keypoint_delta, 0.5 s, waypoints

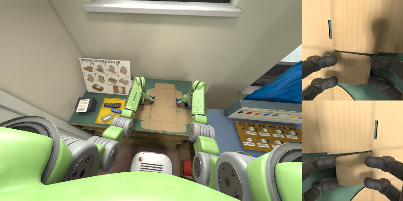R 262 754 433, -20 98 2, -98 -20 9, 40, tips 18 -31 131, 18 25 129, -18 25 129, -18 -30 130. L -31 755 462, 20 98 -2, -97 20 10, 47, tips 18 33 132, 18 -30 131, -18 -30 131, -18 32 131. Base. Head 6 57. Camera 767, 0 84 54, 100 0 0

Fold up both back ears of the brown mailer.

R471460500502501500494499500t500500500i500503501m500503501r500501501 L530460500511498499489502501t500495498i500506498m500506498r500495498 B500500500 E500500
